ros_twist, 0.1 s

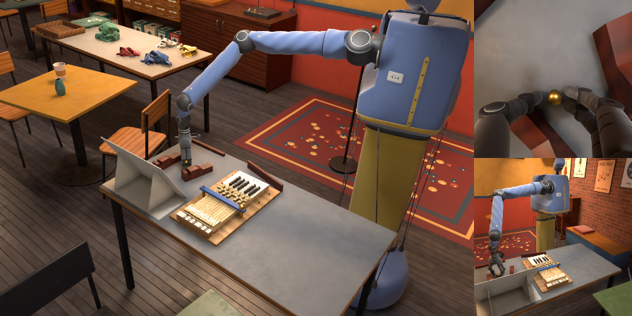R 413 -1000 22, 0 1 -100, 79 61 0, 39, tips 0 -32 176, 15 31 178, -15 30 178. Base. Camera 1999 87 1293, -75 -37 -55, -45 89 2

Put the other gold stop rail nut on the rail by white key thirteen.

twist: {linear: {x: 0.001, y: -0.002, z: 0.017}, angular: {x: 0.00, y: 0.00, z: 0.00}}
gripper: {position: 0.035}
thumb: {thumb_x: 0.000, thumb_y: 0.033, thumb_z: 0.008}
index: {index_x: 0.000, index_y: -0.036, index_z: 0.006}
middle: {middle_x: 0.000, middle_y: -0.030, middle_z: 0.006}
cmd_vel: {linear: {x: 0.000, y: 0.000}, angular: {z: 0.00}}
